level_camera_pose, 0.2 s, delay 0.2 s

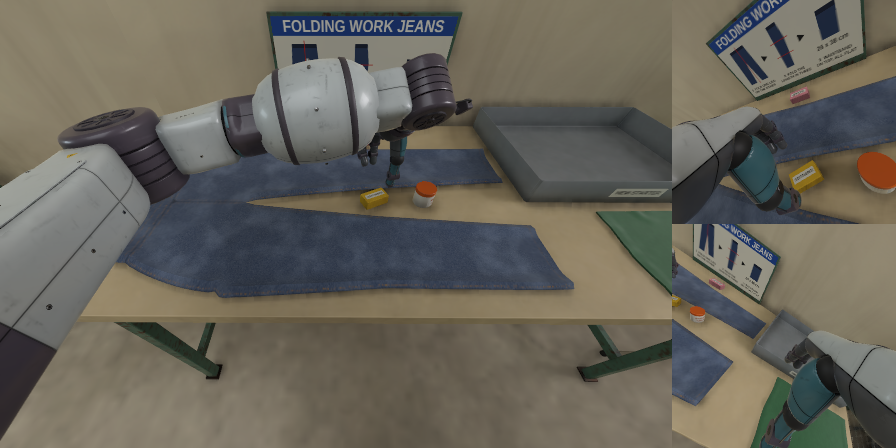R 651 212 280, 0 100 0, 0 0 100, 119, tips 21 -14 152, 30 130 154, 6 130 155. L 109 386 525, 1 100 0, 42 0 -91, 74, tips 21 -10 153, 30 -103 155, 6 -106 154. Base. Head 0 49. Camera 1312, 0 75 66, 100 0 0
R663553320500600500500500600119t500500500i500500500m500500500 L527597381501600500542500409074t500500500i500500500m500500500 B500500500 E500500

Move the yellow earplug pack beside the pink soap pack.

L528608382501600501547500412063t500495500i500503500m500505500
